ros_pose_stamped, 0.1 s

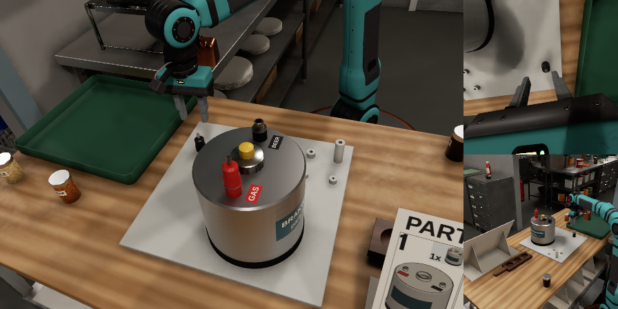R 651 -202 142, 0 1 -100, 30 -95 0, 43. Base. Camera 1112 295 652, -54 -47 -70, -57 82 -11
pose: {position: {x: 0.6505, y: -0.2017, z: 0.1424}, orientation: {x: -0.988, y: -0.152, z: -0.002, w: 0.002}}
gripper: {position: 0.0433}
base: {forward: 0.0000, left: 0.0000, turn_left: 0.000}

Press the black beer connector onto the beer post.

pose: {position: {x: 0.6379, y: -0.2190, z: 0.1060}, orientation: {x: -0.990, y: -0.141, z: 0.001, w: 0.001}}
